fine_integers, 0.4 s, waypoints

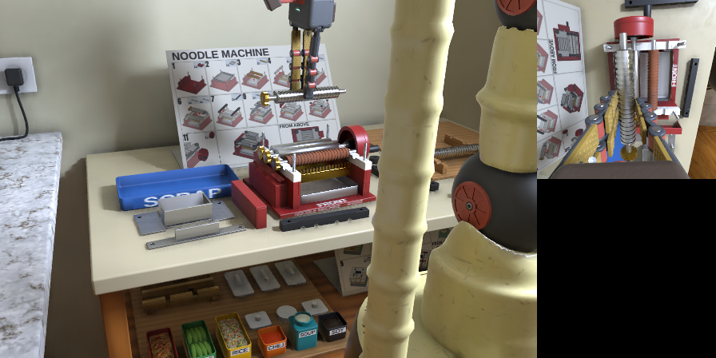R 562 37 223, 8 1 -100, -99 -8 -8, 24. Camera -359 430 432, 87 -30 -38, -32 -95 0
56213,3700,22307,-22655,20826,-846,2411

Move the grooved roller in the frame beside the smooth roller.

56669,3758,14672,-23161,21312,64,1804
